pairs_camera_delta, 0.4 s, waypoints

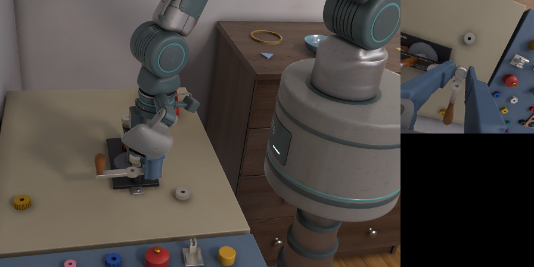R -90 71 954, -10 84 54, 25 54 -80, 25. Base. Camera 652, 10 -85 -52

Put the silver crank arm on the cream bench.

position x=-1 y=+66 z=-5 rotation rx=-0.5 ry=-0.2 rz=-0.1 grip=-13 | base forward=+0 left=+0 turn_left=+0.0
